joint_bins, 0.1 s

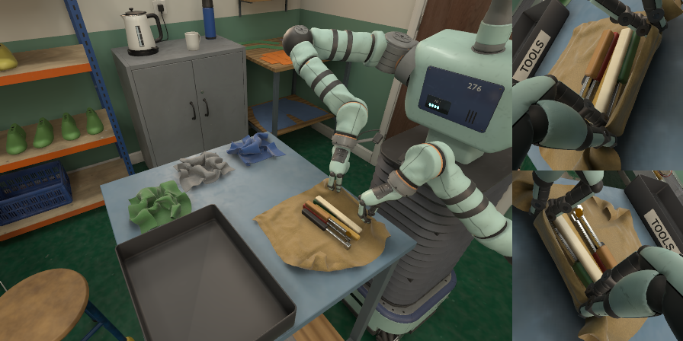R joints 100 55 -102 129 61 -65 107, 424 -70 52, -8 0 -100, 90 44 -7, 0, tips 13 35 106, 19 44 106, 3 43 106. L joints 38 21 -33 124 65 -122 74, 429 47 39, -8 0 -100, -90 44 7, 0, tips 13 -35 106, 19 -43 106, 3 -40 105. Torso joints 201. Base. Camera 935 335 576, -41 -68 -60, -85 52 -1

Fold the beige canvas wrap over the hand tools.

132 128 128 122 139 134 117 0 128 128 128 128 128 128 128 128 128 131 127 130 124 135 125 130 0 128 128 128 128 128 128 128 128 128 128 128 128 128
